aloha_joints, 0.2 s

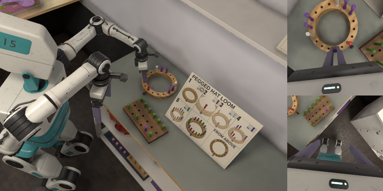R joints 149 10 -112 77 -32 98 -120, 372 -25 316, 0 0 -100, 0 -100 0, 128. L joints 109 69 -103 99 91 -86 42, 489 405 61, 17 4 -99, 23 -97 0, 14. Torso joints 212. Base. Camera 590 -592 1178, -6 61 -79, 98 19 8
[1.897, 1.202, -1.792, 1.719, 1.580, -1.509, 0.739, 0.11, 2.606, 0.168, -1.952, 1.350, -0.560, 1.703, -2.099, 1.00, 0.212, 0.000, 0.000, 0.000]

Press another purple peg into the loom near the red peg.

[1.899, 1.199, -1.790, 1.719, 1.582, -1.513, 0.741, 0.00, 2.607, 0.169, -1.952, 1.351, -0.560, 1.701, -2.098, 1.00, 0.213, 0.000, 0.000, 0.000]
